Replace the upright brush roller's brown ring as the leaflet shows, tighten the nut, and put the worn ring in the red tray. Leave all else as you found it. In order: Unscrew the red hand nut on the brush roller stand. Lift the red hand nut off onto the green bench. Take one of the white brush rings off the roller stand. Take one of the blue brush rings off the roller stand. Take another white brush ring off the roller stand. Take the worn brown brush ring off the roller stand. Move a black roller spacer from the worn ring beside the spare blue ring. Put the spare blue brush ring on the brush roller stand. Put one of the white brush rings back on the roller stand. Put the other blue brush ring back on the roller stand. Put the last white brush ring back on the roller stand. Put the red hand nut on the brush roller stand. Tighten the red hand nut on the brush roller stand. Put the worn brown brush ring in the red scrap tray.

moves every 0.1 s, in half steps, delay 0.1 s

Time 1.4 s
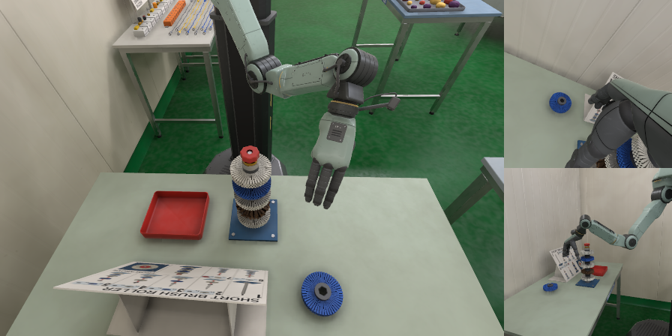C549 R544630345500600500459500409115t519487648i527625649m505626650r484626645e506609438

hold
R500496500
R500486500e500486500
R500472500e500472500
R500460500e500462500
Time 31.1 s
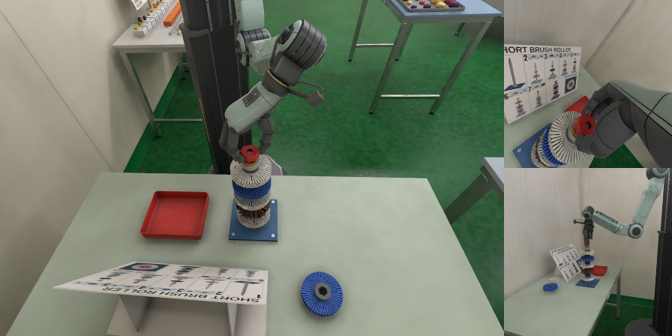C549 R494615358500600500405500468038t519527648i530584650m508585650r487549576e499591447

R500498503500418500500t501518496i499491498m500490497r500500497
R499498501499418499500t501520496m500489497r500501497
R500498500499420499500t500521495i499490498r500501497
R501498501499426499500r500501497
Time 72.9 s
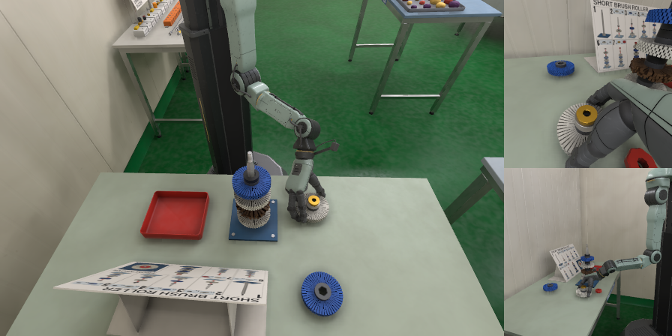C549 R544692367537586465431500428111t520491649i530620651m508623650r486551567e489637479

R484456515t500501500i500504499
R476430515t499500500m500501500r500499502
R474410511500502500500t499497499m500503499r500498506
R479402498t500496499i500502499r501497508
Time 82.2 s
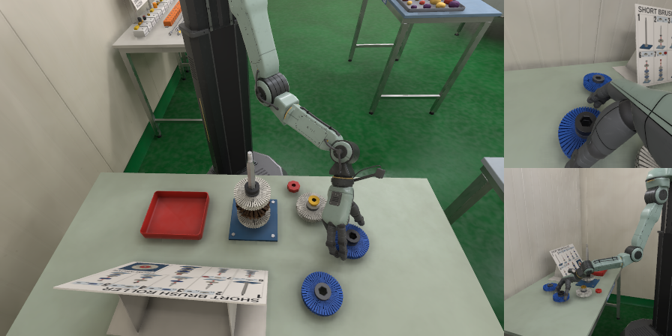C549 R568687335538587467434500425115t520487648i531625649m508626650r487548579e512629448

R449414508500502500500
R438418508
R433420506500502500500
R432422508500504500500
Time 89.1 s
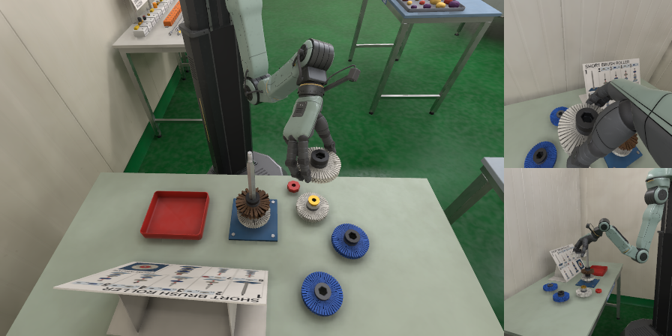C549 R539628358535587465429500430101t519495650i530615650m508616650r486551567e502634459

R570576526
R570578526501496499500
R573576526
R572576525500496500500t501538502m500479499
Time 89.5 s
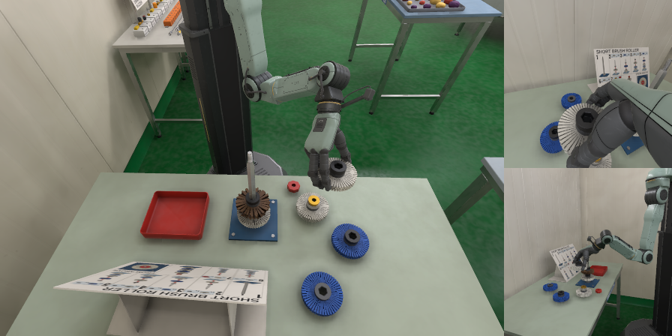C549 R555645364536587465431500428101t520495650i530615650m508616650r486551567e501635466

R572576525500494500500
R570576526
R570576526500496497500
R570574526
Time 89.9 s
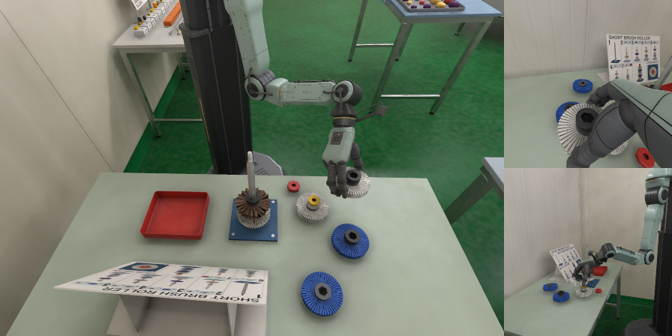C549 R572663369536587466432499426101t519495650i530615650m508616650r486551567e504635467

R569574525501496499500
R561572522
R539572515
R517568506t501528503i499484502m500484500
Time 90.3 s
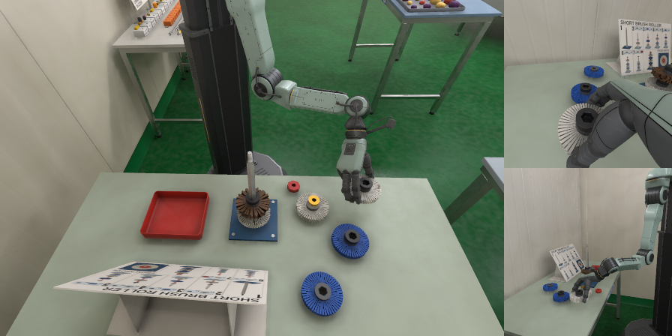C549 R587680375537587467434500425101t519495650i530615650m508615650r486551567e511633466

R504554501t500509502i500495501m500495500
R500536500t500499500i500501500m500501500
R499516499
Rt500501500i500501500
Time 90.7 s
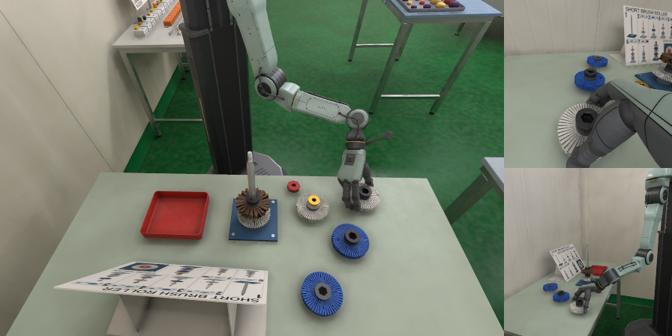C549 R589692376538587467434500425105t519492649i530616650m508617650r486551567e513633465

R499502501m500501500
Rt500499500i500502500m500503500
Rt500497499i500504500m500509500r500499503
Rt500496499i500504500r501497507
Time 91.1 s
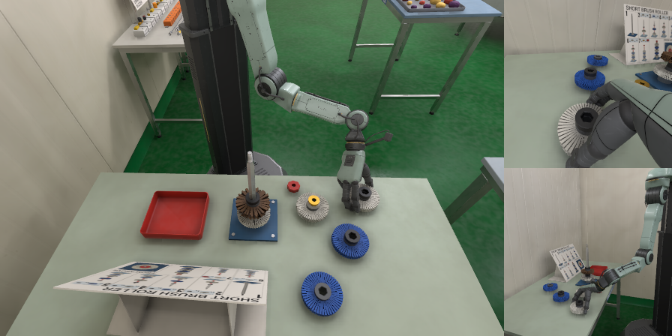C549 R589692376538587467434500425108t520491649i530619650m508619650r486551567e513633465

Ri500504500m500504500r501497508
Ri500503500r500499507
Rr500500505
hold
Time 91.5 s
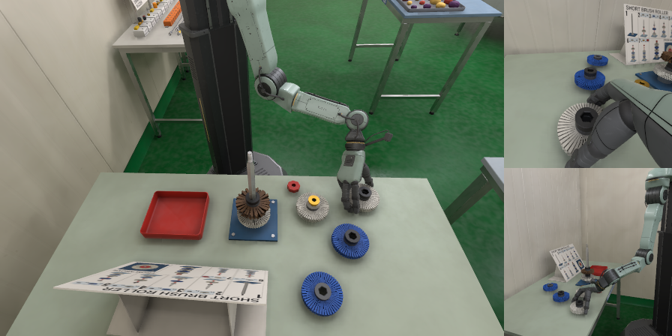C549 R589693376538587467434500425115t520488648i531624650m508626650r487548576e513633465

R499496501i500501500r500500502
R490478507
R481458512
R467436512
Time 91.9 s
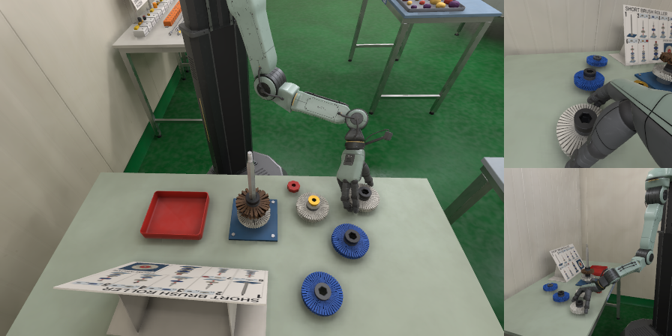C549 R588691376538587467434500425115t520488648i531626649m508626650r486548579e511633466

R450420506
R439420492500502500500
R434424478
R431426472499504501500
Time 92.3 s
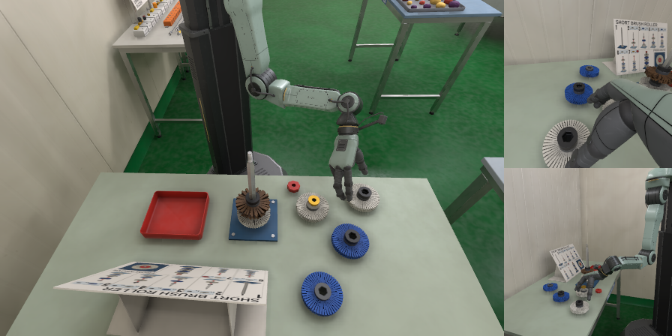C549 R578674378538587467434500425115t520488648i531625649m508626650r486548579e503635470

R431426472499504501500
R430428474500504500500
R430426474500504500500
R430424474
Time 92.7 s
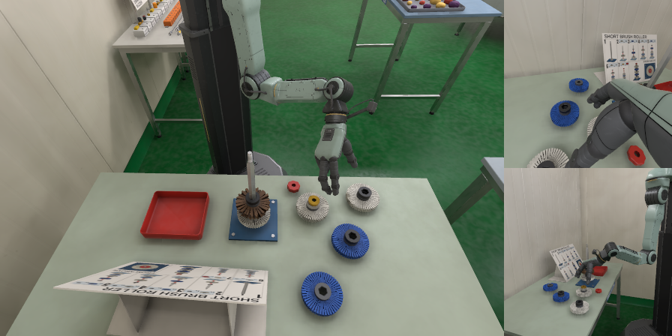C549 R563658372537586466432500426115t520488648i531625649m508626650r486548579e498636471

R431426472499504501500
R431426472
R432426474501504501500
R430426474501504501500
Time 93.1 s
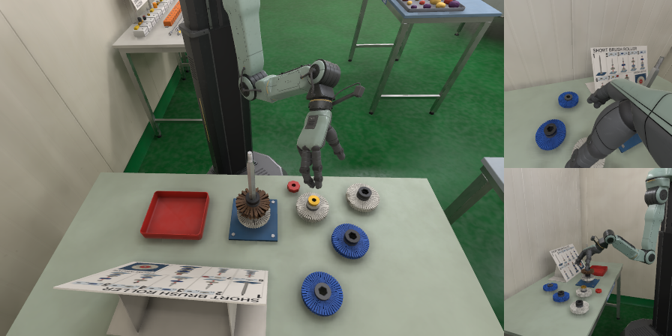C549 R547641366537586465431500428115t520487648i531625649m508626650r486548579e497636469

R430426474499504501500
R432426474499504501500
R431426475499504501500
R428430478500504500500
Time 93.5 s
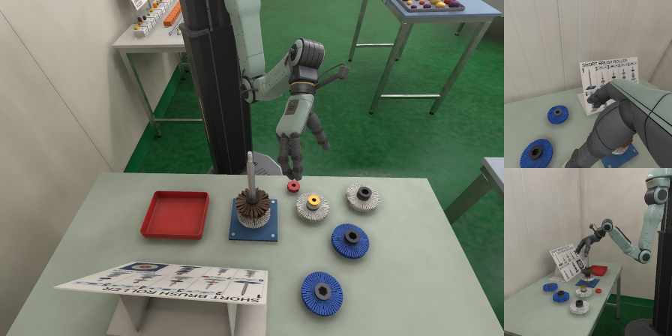C549 R531624360536586465429500429115t520487648i531625649m508626650r486548579e499634461

R421436482500504500500
R412450493500504503500
R405464506500504503500
R404486519500504500500
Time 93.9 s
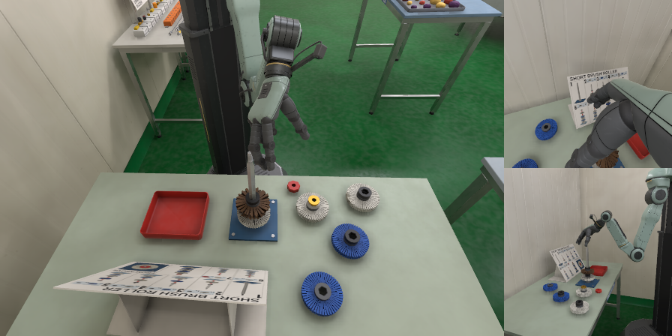C549 R514611357535587464428500431115t520487648i531625649m508626650r486548579e498632451

R408508526500504500500
R426534522
R449560516
R473584510500504500500
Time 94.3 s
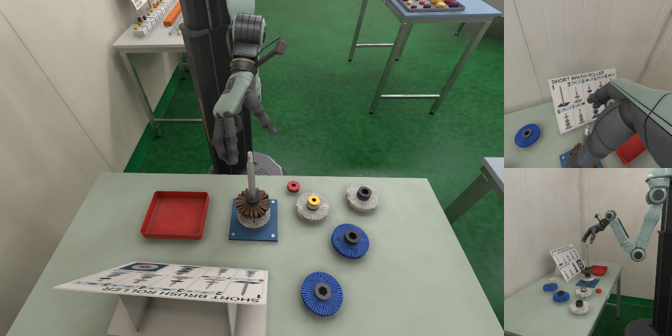C549 R494612361534586463426500432115t520487648i531625649m508626650r486548579e490634456

R491600503
R500606500499502501500
R501608501
R501608501
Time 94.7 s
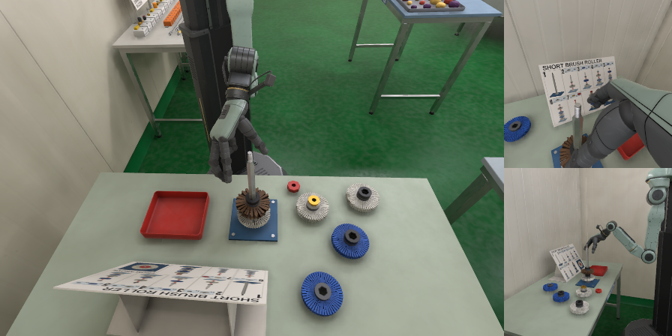C549 R490633362534587463426501433115t520488648i531625649m508626650r486548579e488637475

R500606500
R501596499
R504586499
R510570493
